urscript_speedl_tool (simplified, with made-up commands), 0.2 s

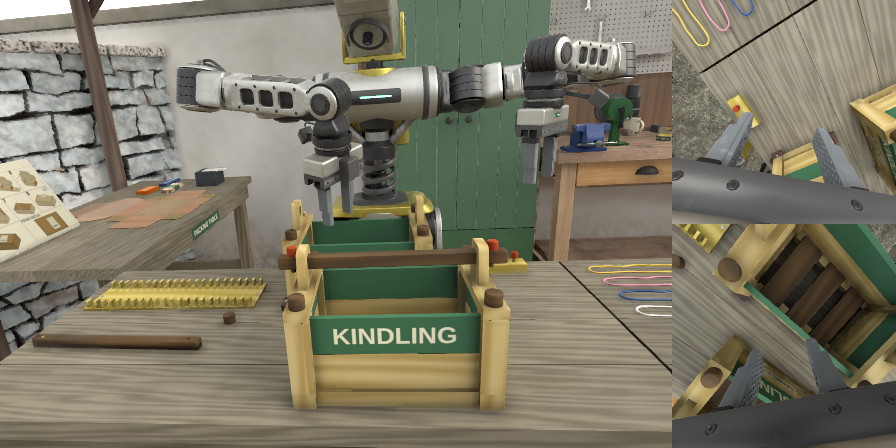R -11 220 778, 1 98 20, 65 -15 74, 48. L 370 176 803, 0 100 0, -73 0 -68, 67. Base. Camera 433, -2 30 95, 100 7 0

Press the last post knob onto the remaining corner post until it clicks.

right: speedl(in_tool([0.168, -0.214, 0.064, -0.25, 0.24, 1.01]), a=5)
right: rq_move(145)
left: speedl(in_tool([0.000, 0.000, 0.000, 0.00, 0.00, 0.00]), a=5)
left: rq_move(101)
set_base([0.000, 0.000, 0.00])
